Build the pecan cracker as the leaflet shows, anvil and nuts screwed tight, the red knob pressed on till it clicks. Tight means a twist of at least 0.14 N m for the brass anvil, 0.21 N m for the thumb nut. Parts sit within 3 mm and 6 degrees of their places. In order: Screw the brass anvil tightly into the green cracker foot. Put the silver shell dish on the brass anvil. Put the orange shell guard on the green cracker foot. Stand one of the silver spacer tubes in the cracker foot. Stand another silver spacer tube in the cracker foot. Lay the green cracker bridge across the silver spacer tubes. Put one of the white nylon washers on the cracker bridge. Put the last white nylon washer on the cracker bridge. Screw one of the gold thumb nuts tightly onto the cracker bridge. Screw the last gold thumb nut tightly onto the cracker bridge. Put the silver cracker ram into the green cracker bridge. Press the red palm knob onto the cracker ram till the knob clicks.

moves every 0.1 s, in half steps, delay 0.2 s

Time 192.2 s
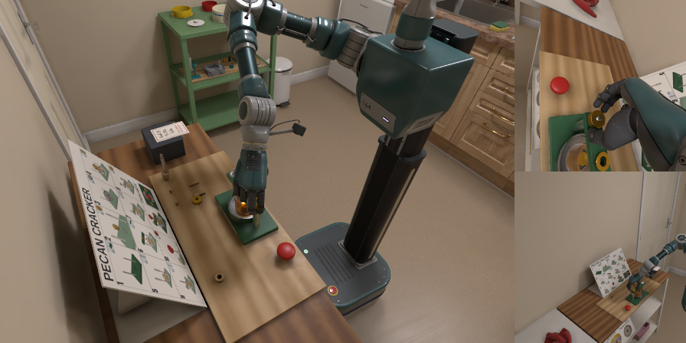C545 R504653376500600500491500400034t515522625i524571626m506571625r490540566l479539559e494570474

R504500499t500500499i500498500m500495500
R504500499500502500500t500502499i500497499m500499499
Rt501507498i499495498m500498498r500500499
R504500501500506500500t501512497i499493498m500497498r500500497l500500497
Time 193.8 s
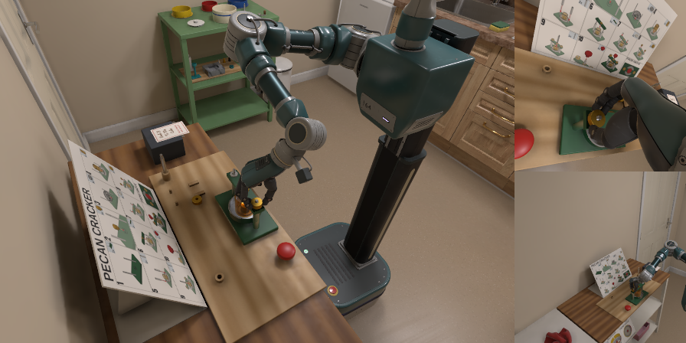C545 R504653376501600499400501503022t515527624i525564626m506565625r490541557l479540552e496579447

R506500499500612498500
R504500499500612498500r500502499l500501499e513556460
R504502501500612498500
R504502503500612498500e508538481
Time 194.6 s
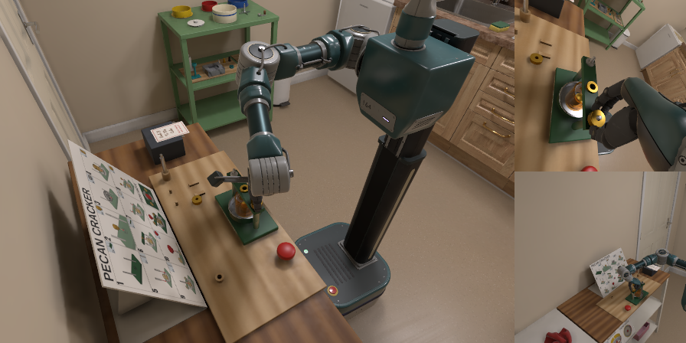C545 R504653375499600500507500600022t513527624i525564626m506565625r490543556l478542550e503589428

Rt508512498i497492497m500499500
R500500502500506500500
hold
Rt508513497
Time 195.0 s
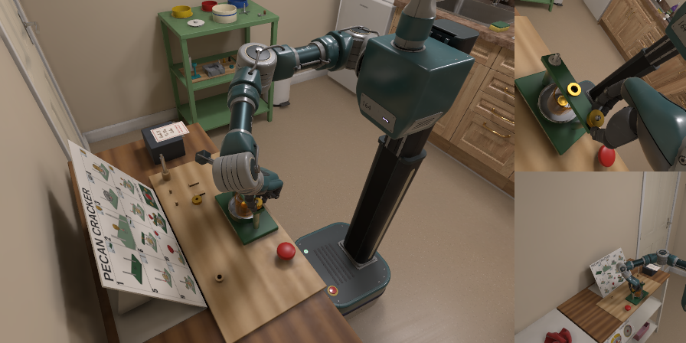C545 R504653375500600500555500584022t512527624i525564626m506563624r490543556l478542550e502591431

Rt507511498i499494499
Rt502504500i500498500m500499500
Rt499500500i500501500m500501500
R502500500500490500500t499499500e503510496
R502500500500476500500t500498500i499502500m500502500e503518492
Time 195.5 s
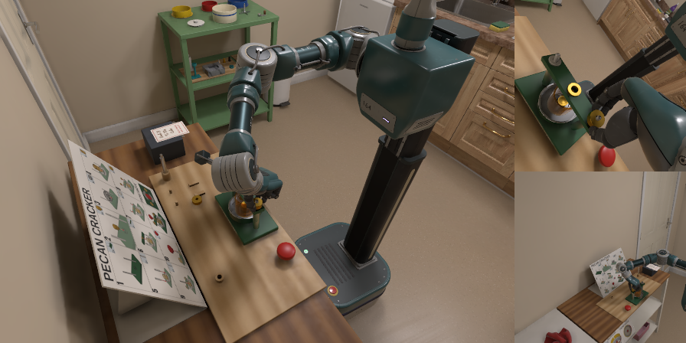C545 R504653375500600500555500584023t513526625i525564626m506564625r490543556l478542550e502591431

R504500501500448500500t500498500i500502500m500503500
R504500499500422502500t501495500i500506500m500505500r500499501l500500501e511480482
R504498499500404502500t501497499m500505500r500498504l500498504
R502498498500396502500t502499499l501497504e502476500
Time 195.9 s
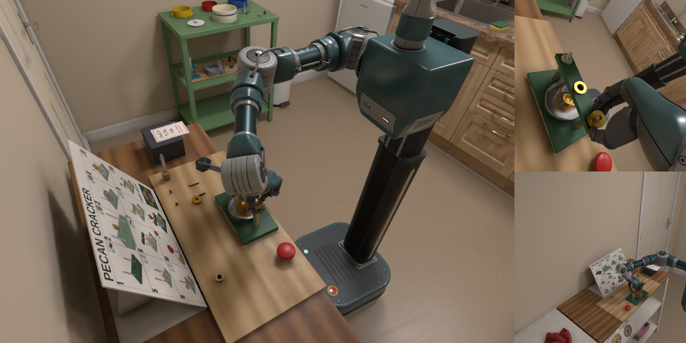C545 R504653376500600500523500597030t512523625i524568626m506568625r490543556l478542551e503591429

R502498500500394500500t502501500r500498506l500499503e494486513
R502498500500394500500r500500504l500500502
R502498498500396502500r500500504l500500502
R504498499500396502500r500500502
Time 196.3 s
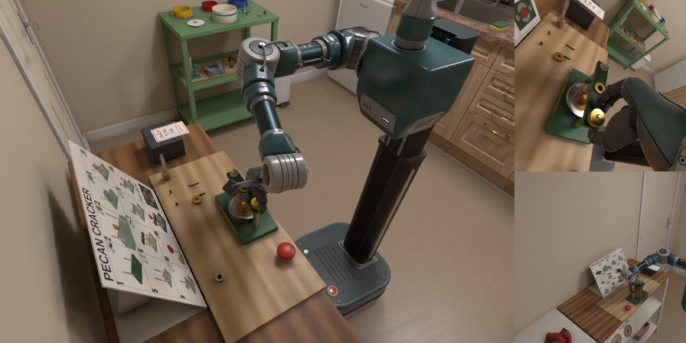C545 R504653375501600500459501591035t514522624i524571626m506571625r490541561l478540555e503587430

R502498500500394502500r500500502l500500502
R502498500500394502500r500500502
R502498500502396502500l501500502
R502498500502396502500r500499501
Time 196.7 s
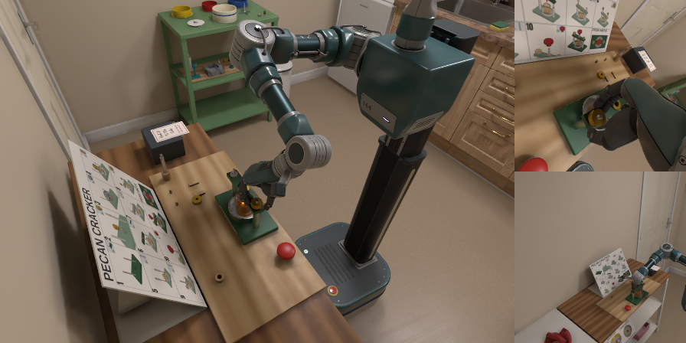C545 R504653375500600500407500537035t515522625i524572626m506571625r490541564l478540557e500580438

R502500500500394500500
R502498500500394500500l500500501
R502498500500396500500
R502498500500396500500e490496588
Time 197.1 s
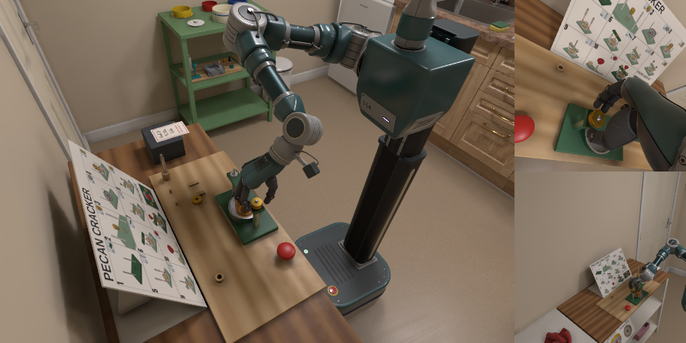C545 R504653375500600500407500462035t515522625i524572626m506571625r490540566l479540558e495575453

R502500500500404500500
R500500500498412500500
R500500498498426500500
R500500498498446500500
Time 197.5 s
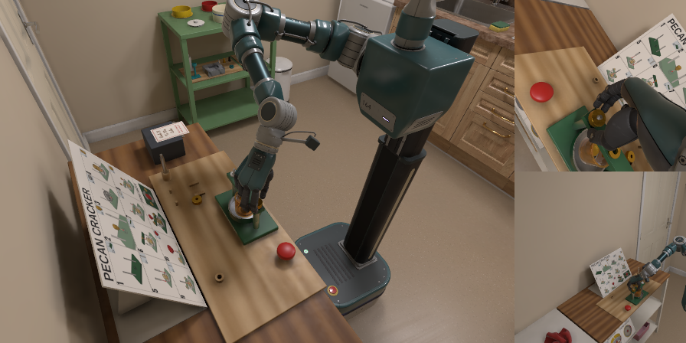C545 R505653376500600501455501410035t515522625i524572626m506571625r490540566l479540559e493574470

R503500496498466500500
R502500498500484500500
Re500498498
hold
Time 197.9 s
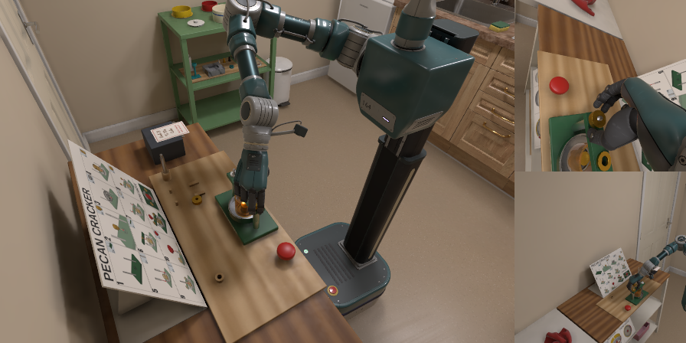C545 R505653376500600500490500401035t515522625i524572626m506571625r490540566l479540559e493573475

R502500498
Rt500505500i500494500m500497501
Rt500506500i500493500m500496501
Ri500493499m500495500
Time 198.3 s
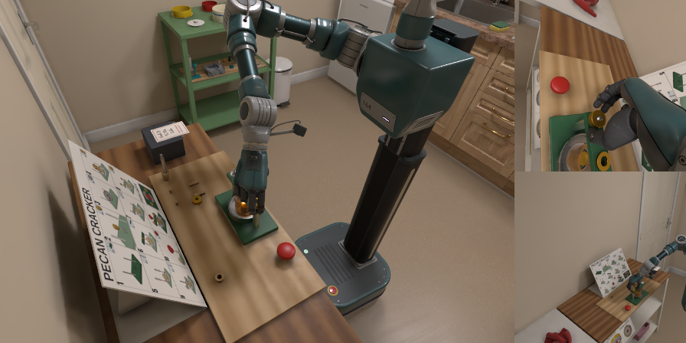C545 R505653376500600500490500400034t515522625i524571626m506571625r490540566l479540559e493573475

Rt500501500i500493500m500494500
Ri500498500m500494500
Rt500505499i499498499m500498499
Rt501515496i498494497m500496497r500501498l500500499
Rt502524493i498490497m500492496r500500497l500500497
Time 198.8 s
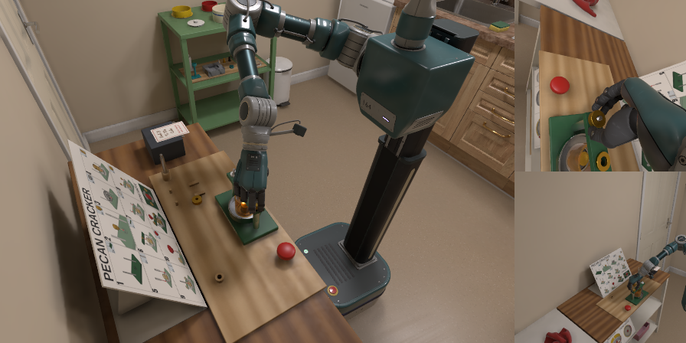C545 R505653375500600500490500400025t515525625i524564626m506565626r490540566l479540559e493573475

R504500501500510500500t502519495i499492498m500493497r500500497l501500497e498510502
R502500498500538498500i499491497m500492497r500500497e494524501
R502500498500562498500r500500497l501501498
R502498498500576500500i498491497m499490496r500500497l500500498
R500498498500580502500t505519494m499489496r500500497l500500498
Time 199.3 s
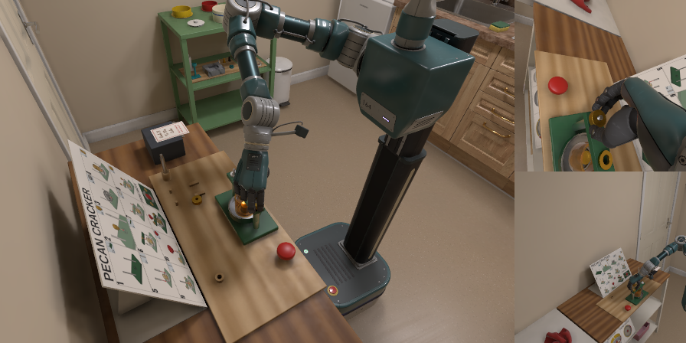C545 R505653376501600500479500402022t514528624i524564625m506566625r490540562l479540556e492575475

R498498500500582500500t507521493i498491497m499487495r500501497l500500498
R500498500500574500500t509523492i498490497m499486495l500501498
R502498500500548502500r500501498l500501498
Rt512523493l500501498
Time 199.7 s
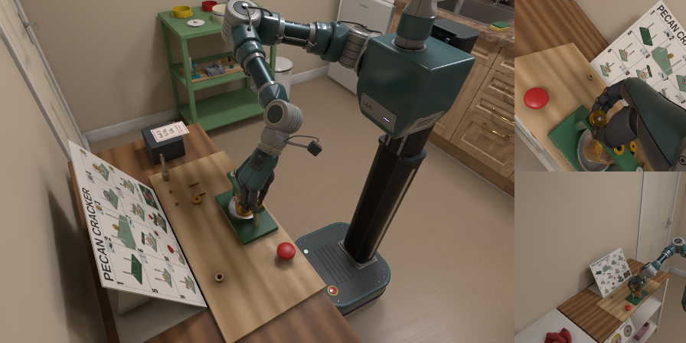C545 R505653375501600500426501432021t510529624i525562625m506567625r490541558l479540553e492578464

hold
Rt514523492m499486494r499501499l500501499
Rt510516495i498493497m500490496
Rt503505499i499498499m500497499r500500501
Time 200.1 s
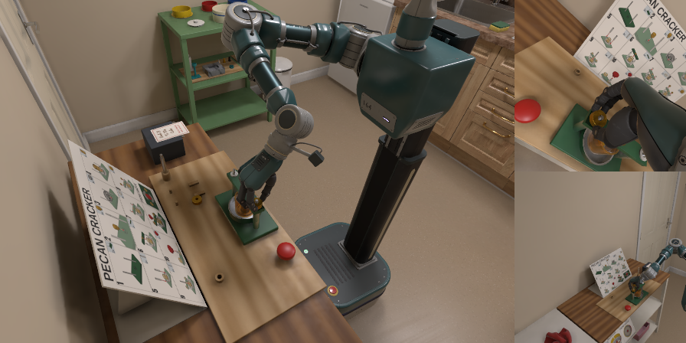C545 R505653375500600499418499443020t509529624i525562625m506567626r490541557l478541551e493578462

Rt499499500i500501500m500501500r501499501l500499501
Rt499499500i500501500m500501500
Rt500498500i500501500m500502500
R502500500t500498500i500502500m500502500
